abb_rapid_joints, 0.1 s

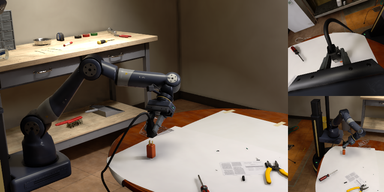R joints 48 52 46 -44 106 -59, 300 -482 873, -73 -18 -66, -18 98 -7, 31. Torso joints 290. Camera -827 -1722 1503, 64 72 -28, 74 -67 -4
MoveAbsJ [47.6,51.9,45.6,-43.6,105.8,-59.2], vmax, fine, tool0;
g_MoveTo 31.4;
Set_torso [290.4];

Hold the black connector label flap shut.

MoveAbsJ [47.1,51.6,47.1,-44.8,106.0,-60.6], vmax, fine, tool0;
g_MoveTo 0.0;
